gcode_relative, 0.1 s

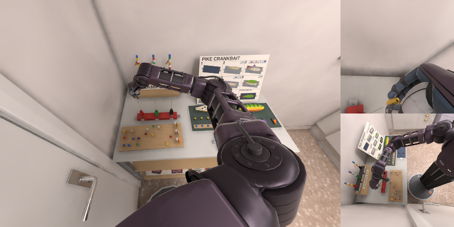R 580 -150 199, 0 0 -100, 96 27 0, 7, tips 13 29 105, 20 48 106, 5 50 105, -8 34 52, -18 33 47. Base. Head -34 54. Camera 112 -43 669, 49 -33 -81, -56 -83 0

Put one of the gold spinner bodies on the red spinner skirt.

G91 G1 X0.0 Y0.5 Z-4.3 A0.0 B0.0 C0.0 S0.0
